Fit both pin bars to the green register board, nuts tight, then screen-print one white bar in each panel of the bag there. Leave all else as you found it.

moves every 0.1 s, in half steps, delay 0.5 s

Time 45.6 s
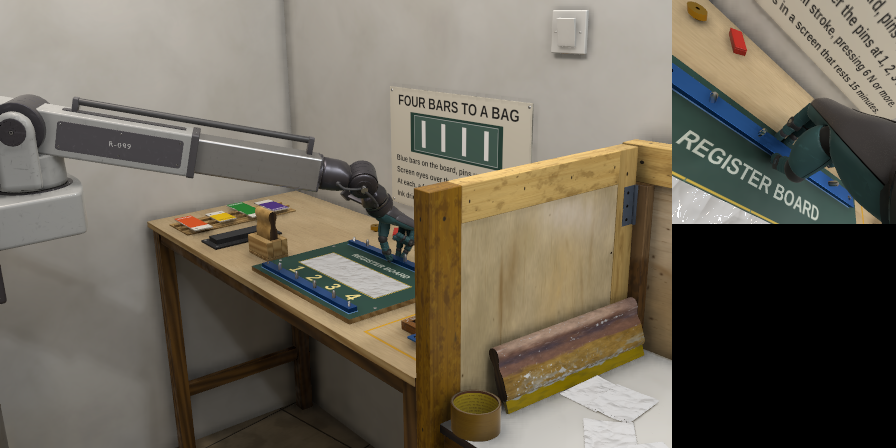C517 R531653686496600495583506556017t514530622i524562623m506562623r492528564l483531556e488596665

Rt500496499i500508500m500507500r500500501l500500501
R502500501t500499500i500504500m500505501r500500503l500500505
R501474506t501497500i500508499m500509500r500501506l500500506
R499446516t501495500i500510499m500511500l500501509
R490450548500492500500t501492500i500510500r499500505l499501506
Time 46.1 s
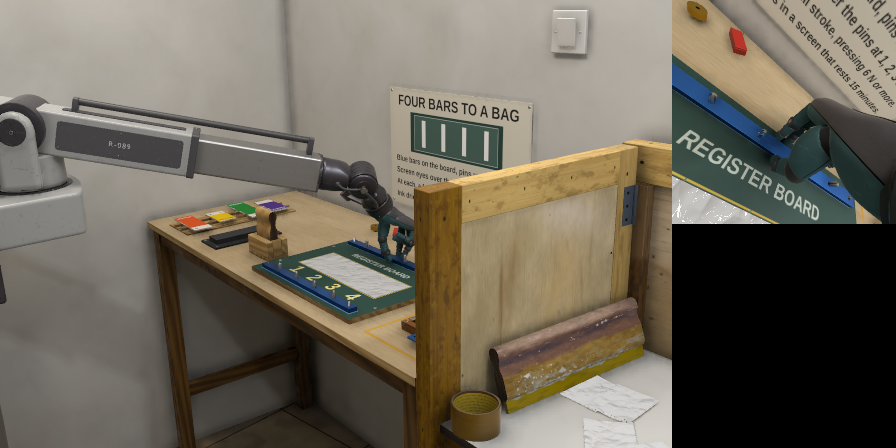C517 R531653686497600495583506556021t514528622i524563623m506563622r492528565l483531556e488596665

R484472585501484498500r499501503l499500503
R479490610503480499500i500502500r499501503l500500502
R477498621503480499500r500501503l500501502
R478502624504478498500i500499500r500501503l500501502
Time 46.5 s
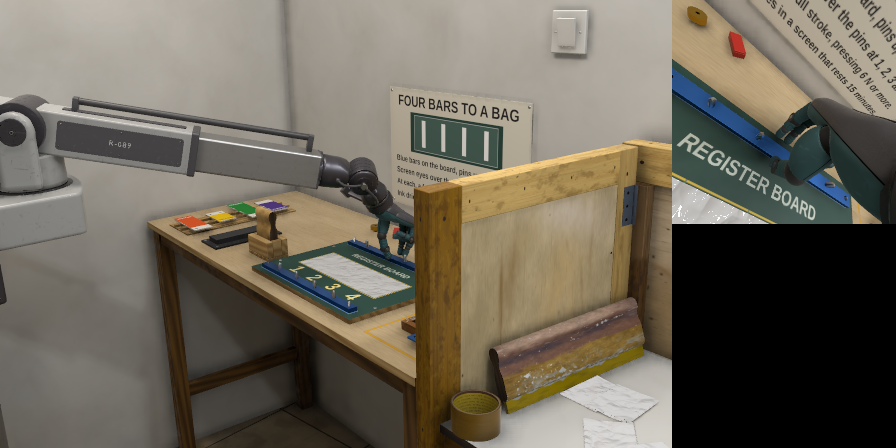C517 R531649686496600495583506556030t514525622i524570623m506570623r492529569l483531560e488594665

R477502621506478499500r500501503l500501502
R476500623504480500500l500501504
R478500624503480499500l500500504
R477500621504480498500l500500503
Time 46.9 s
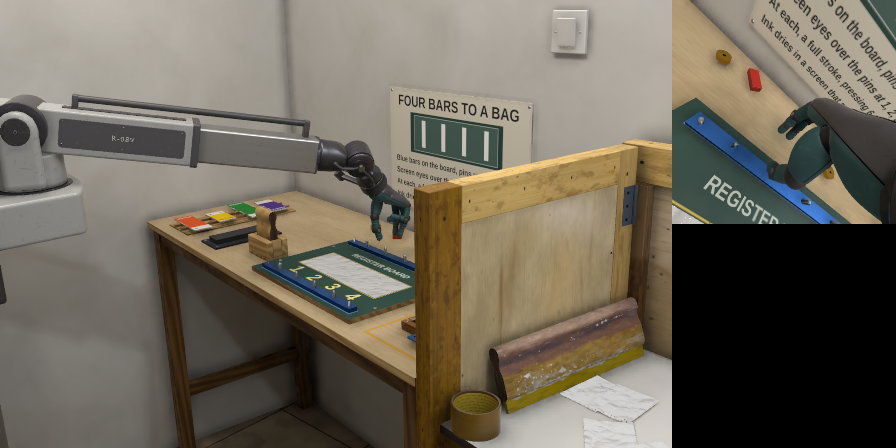C517 R527644705497600496576505565045t515518622i524578623m506578623r491530574l482531565e487588677

R479500615506480499500
R488500575
R495500530503496499500
hold
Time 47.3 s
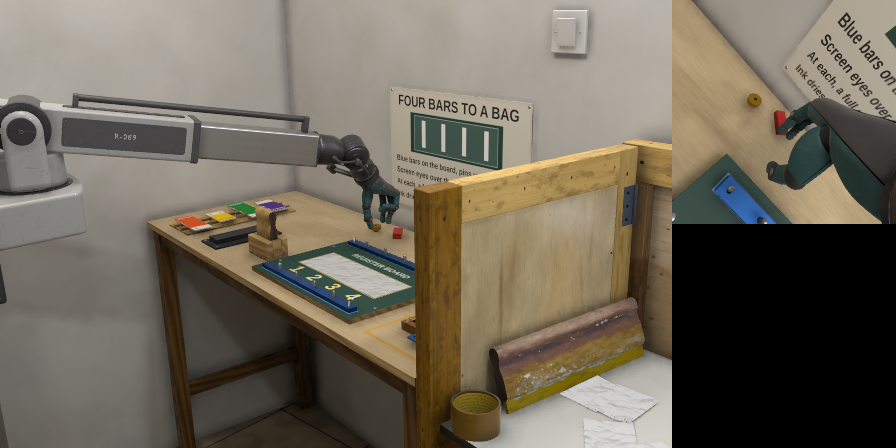C517 R522644731499600497565503576045t515518622i524577623m506578623r491531577l482532569e485589697

hold
hold
hold
R502500497
